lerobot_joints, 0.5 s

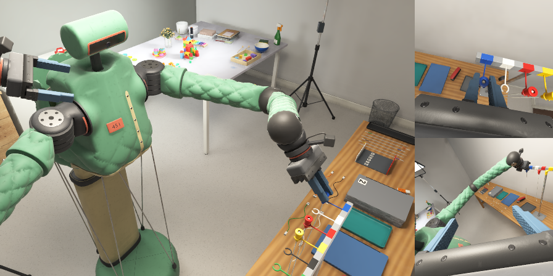R joints 70 65 8 137 -55 83 37, 347 -290 1696, 46 80 -39, 81 -55 -18, 110. L joints 86 22 -65 91 -133 90 55, 950 -9 1433, 69 -4 -72, -7 -100 0, 18. Torso joints 865. Camera 1033 -656 2061, -46 64 -61, 81 58 0
{"right_j1.pos": 70.2, "right_j2.pos": 64.9, "right_j3.pos": 8.4, "right_j4.pos": 136.8, "right_j5.pos": -54.8, "right_j6.pos": 82.7, "right_j7.pos": 36.6, "right_grip.pos": 100, "left_j1.pos": 85.7, "left_j2.pos": 22.1, "left_j3.pos": -64.8, "left_j4.pos": 91.4, "left_j5.pos": -132.8, "left_j6.pos": 90.3, "left_j7.pos": 55.3, "left_grip.pos": 16, "t1.pos": 864.6}

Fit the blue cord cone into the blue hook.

{"right_j1.pos": 70.2, "right_j2.pos": 64.9, "right_j3.pos": 8.4, "right_j4.pos": 136.8, "right_j5.pos": -54.8, "right_j6.pos": 82.7, "right_j7.pos": 36.6, "right_grip.pos": 100, "left_j1.pos": 85.6, "left_j2.pos": 22.1, "left_j3.pos": -64.9, "left_j4.pos": 91.4, "left_j5.pos": -132.8, "left_j6.pos": 90.2, "left_j7.pos": 55.3, "left_grip.pos": 33, "t1.pos": 864.6}
